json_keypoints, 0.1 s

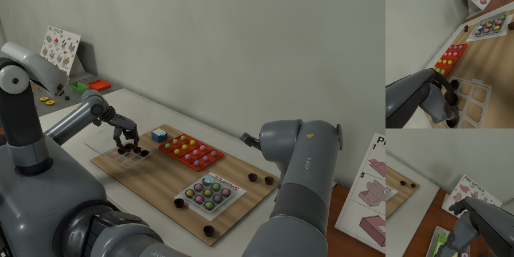R 481 -326 242, -1 0 -100, 99 -13 -1, 96, tips 17 -13 122, 29 106 123, 6 107 125, -18 107 121. L 480 377 63, -1 0 -100, -90 44 1, 17, tips 17 -22 123, 25 -67 125, 6 -44 72, -13 -41 63. Camera -87 -590 750, 60 63 -49, 72 -69 -1
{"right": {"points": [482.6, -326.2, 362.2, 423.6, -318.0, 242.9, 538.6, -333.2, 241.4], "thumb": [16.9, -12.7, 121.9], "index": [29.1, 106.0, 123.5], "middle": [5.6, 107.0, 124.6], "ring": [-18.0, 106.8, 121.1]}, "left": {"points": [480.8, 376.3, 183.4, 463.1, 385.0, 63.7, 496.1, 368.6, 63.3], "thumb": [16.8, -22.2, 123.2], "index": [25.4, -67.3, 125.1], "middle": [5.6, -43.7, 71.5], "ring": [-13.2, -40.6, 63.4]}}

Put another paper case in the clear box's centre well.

{"right": {"points": [482.8, -326.2, 362.0, 423.8, -318.0, 242.8, 538.8, -333.2, 241.3]}, "left": {"points": [480.9, 375.3, 169.3, 469.9, 380.6, 49.5, 489.5, 370.9, 49.2], "thumb": [17.1, -24.2, 123.1], "index": [24.7, -64.9, 125.2], "middle": [5.6, -43.7, 72.0], "ring": [-13.1, -40.6, 63.9]}}
